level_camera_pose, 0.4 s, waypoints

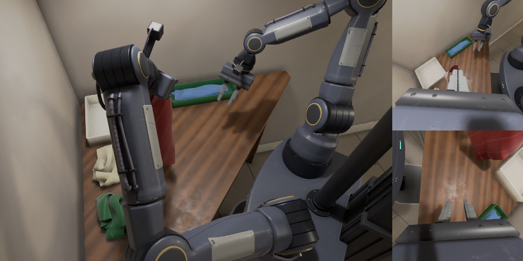R 132 707 705, -33 91 -27, -90 -22 37, 30. L -66 449 503, 18 71 68, 89 18 -43, 2. Base. Camera 889, 3 78 62, 100 -4 0
R533677426467591473410478537030 L483612376518571568589518457002 B500500500

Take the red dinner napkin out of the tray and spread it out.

L484612376518571568589518457003 B434500501
